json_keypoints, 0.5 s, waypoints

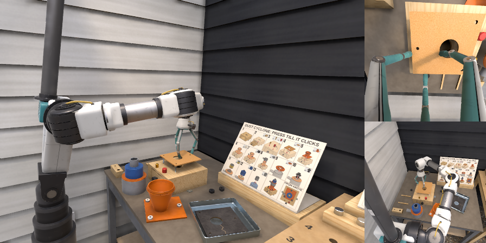R 649 1 138, 0 0 -100, -88 47 0, 79, tips 0 -46 199, 41 24 199, -38 22 199. Base. Camera -25 -962 579, 55 81 -22, 83 -56 4
{"arm": {"points": [649.2, 0.9, 258.3, 692.9, -22.6, 138.3, 605.1, 23.7, 138.3], "thumb": [0.0, -46.3, 199.3], "index": [41.3, 23.6, 199.3], "middle": [-38.2, 22.4, 199.0]}, "base": [0.0, 0.0, 0.000]}

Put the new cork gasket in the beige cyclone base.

{"arm": {"points": [649.3, 0.2, 234.3, 685.2, -19.6, 114.0, 611.6, 20.8, 114.7], "thumb": [0.0, -38.1, 198.6], "index": [32.0, 14.4, 198.1], "middle": [-35.1, 20.3, 198.5]}}
